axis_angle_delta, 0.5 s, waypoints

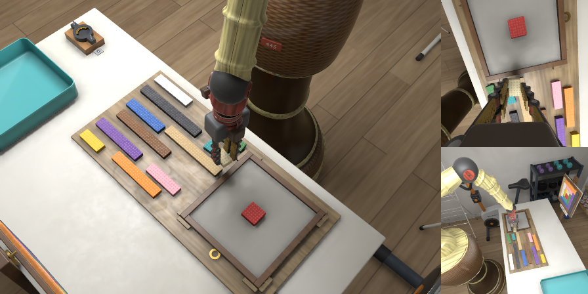R 561 23 93, 0 -1 -100, 88 -48 0, 28. Base. Camera 1104 232 1093, -48 -19 -86, -42 90 3

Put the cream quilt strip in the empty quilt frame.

position: 9.1 8.0 -0.9; rotation: 0.07 0.01 1.00 7.1; gripper: 2.1
base: 0.0 0.0 0.0
